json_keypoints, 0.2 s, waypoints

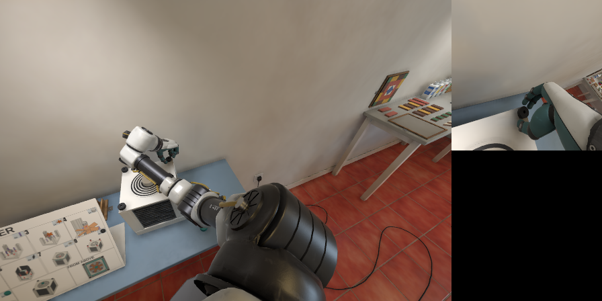R 519 -480 225, 0 0 -100, 4 -100 0, 31, tips 15 24 124, 23 70 125, 6 69 125, -10 41 60, -21 41 54. Base. Head -64 42. Camera 29 -80 795, 33 -67 -67, -90 -44 0
{"arm": {"points": [519.0, -479.9, 345.1, 518.1, -454.0, 225.2, 520.4, -505.1, 225.0], "thumb": [15.3, 23.7, 123.9], "index": [23.1, 70.2, 125.1], "middle": [5.6, 69.3, 124.8], "ring": [-9.9, 41.4, 59.8], "little": [-21.4, 40.8, 54.4]}, "base": [0.0, 0.0, 0.000], "head": [-1.115, 0.734]}

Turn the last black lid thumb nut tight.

{"arm": {"points": [520.0, -480.3, 345.0, 516.7, -454.1, 225.1, 523.6, -505.6, 224.9], "thumb": [15.4, 22.8, 124.0], "index": [23.9, 69.8, 125.2], "middle": [6.6, 70.0, 124.8], "ring": [-9.8, 40.2, 64.7], "little": [-20.9, 39.9, 57.7]}, "base": [0.1, -0.2, 0.000], "head": [-1.113, 0.733]}
